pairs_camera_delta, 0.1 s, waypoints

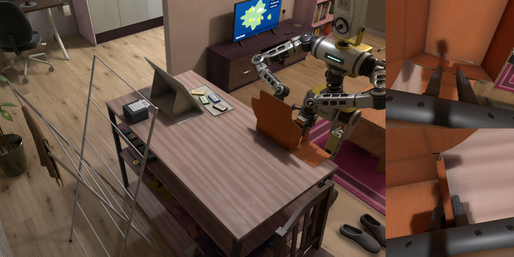R 410 -36 1899, -42 82 39, -62 -57 54, 15. L 571 32 1722, -5 80 59, 79 -33 51, 27. Base. Camera 2058, -1 -78 -63

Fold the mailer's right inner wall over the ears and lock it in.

R: position x=-1 y=+14 z=+12 rotation rx=+2.3 ry=-0.2 rz=+2.4 grip=+10 | L: position x=+1 y=+9 z=+6 rotation rx=+0.5 ry=+0.4 rz=-0.4 grip=+2 | base forward=+0 left=+0 turn_left=+0.0
